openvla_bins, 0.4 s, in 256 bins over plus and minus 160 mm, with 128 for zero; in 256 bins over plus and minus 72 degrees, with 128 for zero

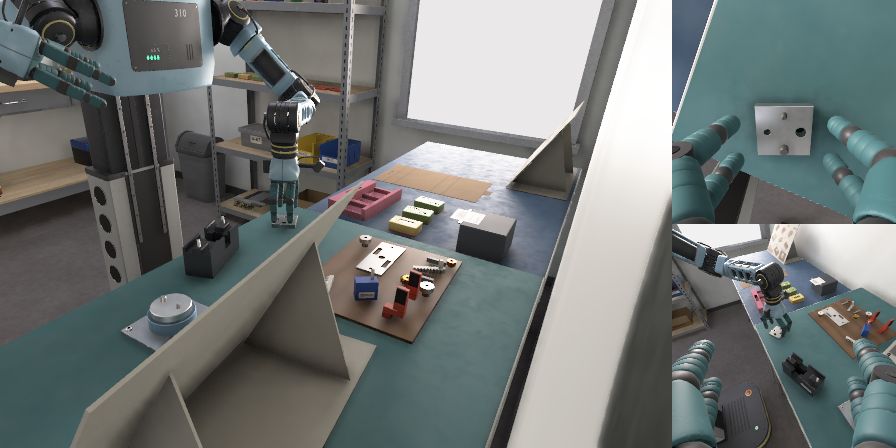R -384 -226 702, 69 24 68, 56 42 -71, 112, tips 19 -66 131, 19 66 131, -19 66 131, -19 -66 131. L -123 -35 1063, -4 91 42, -3 42 -91, 72, tips 19 44 131, 19 -44 131, -19 -44 131, -19 44 131. Base. Camera 460, 4 -91 -42

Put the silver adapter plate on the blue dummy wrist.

128 128 128 128 128 128 255 128 128 128 128 128 128 128 128 128 128 128 128 128 140 134 128 128 128 163 128 128 128 128 128 128 128 128 128 128 128 128 128 128 128
